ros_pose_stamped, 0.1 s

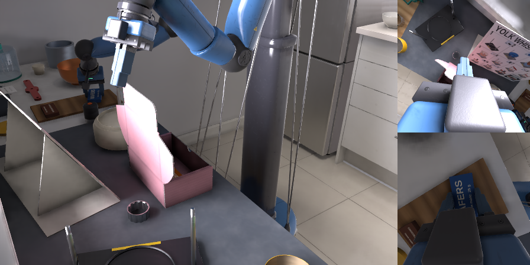R 402 -430 832, -15 -41 -90, -94 34 0, 50. L 545 269 1138, 41 19 -89, 41 -91 0, 0. Base. Camera 799 979 1421, -47 -74 -48, -84 54 -1
right_pose: {position: {x: 0.4020, y: -0.4303, z: 0.8320}, orientation: {x: 0.558, y: -0.799, z: 0.128, w: 0.184}}
right_gripper: {position: 0.0503}
left_pose: {position: {x: 0.5447, y: 0.2687, z: 1.1385}, orientation: {x: -0.950, y: -0.205, z: -0.229, w: 0.049}}
left_gripper: {position: 0.0000}
base: {forward: 0.0000, left: 0.0000, turn_left: 0.000}

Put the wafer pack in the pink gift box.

right_pose: {position: {x: 0.3951, y: -0.4219, z: 0.8471}, orientation: {x: 0.583, y: -0.781, z: 0.133, w: 0.180}}
right_gripper: {position: 0.0414}
left_pose: {position: {x: 0.5445, y: 0.2688, z: 1.1385}, orientation: {x: -0.950, y: -0.205, z: -0.229, w: 0.049}}
left_gripper: {position: 0.0002}
base: {forward: 0.0001, left: -0.0001, turn_left: 0.000}
